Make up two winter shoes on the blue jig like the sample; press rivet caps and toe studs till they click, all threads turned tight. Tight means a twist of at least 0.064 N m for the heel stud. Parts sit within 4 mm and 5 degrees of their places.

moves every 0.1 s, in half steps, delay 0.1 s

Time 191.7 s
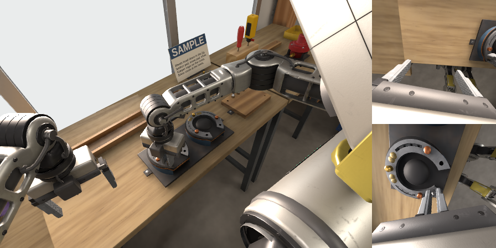C546 R479631336500600500588500453013e545570364 L439606298500600500584500554110e437564227

R500500500500606500500
R500500500500606500500
R500500500499606502500
R500500500499606502500
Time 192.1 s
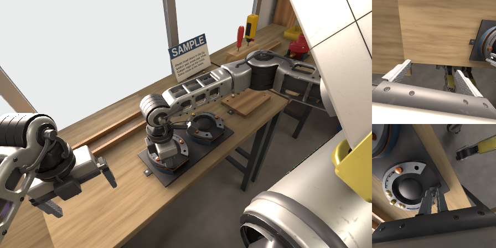C546 R479631336500600500528500404013e545570364 L439606298500600500584500554110e437564227

R500500500500606500500
R500500500500606500500
R500500500500604500500
R500500500500604500500
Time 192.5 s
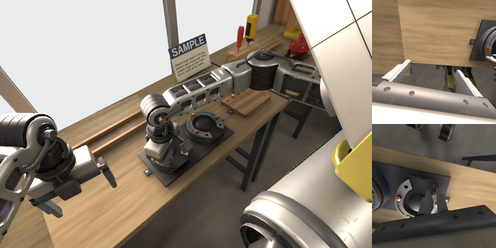C546 R479631336500600500451500413013e545570364 L439606298500600500584500554110e437564227

R500500500500606500500
R500500500500606500500
R500500500500606500500
R500500500500606500500
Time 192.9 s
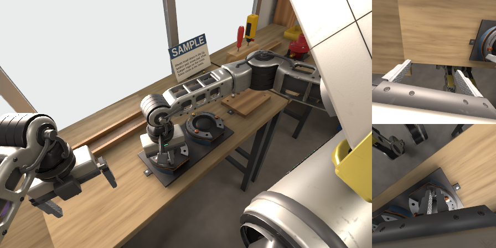C546 R479631336500600500403500474013e545570364 L439606298500600500584500554110e437564227

R500502500500590500500
R500508500500562500500
R500510500500536500500
hold
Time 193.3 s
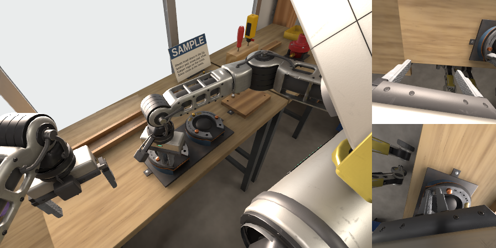C546 R479631336500600500405500531013e545571364 L439606298500600500584500554110e437564227

R500510500500504500500
hold
hold
R500504500
R500500500501500498510
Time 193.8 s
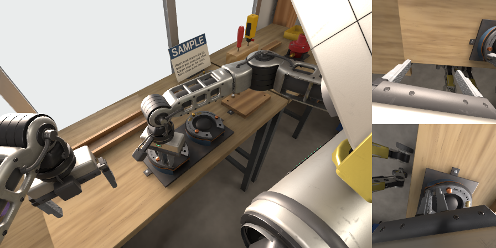C546 R479631336499600500406500535013e545571364 L439606298500600500584500554110e437564227

R500500500500500500509
hold
hold
R500496500
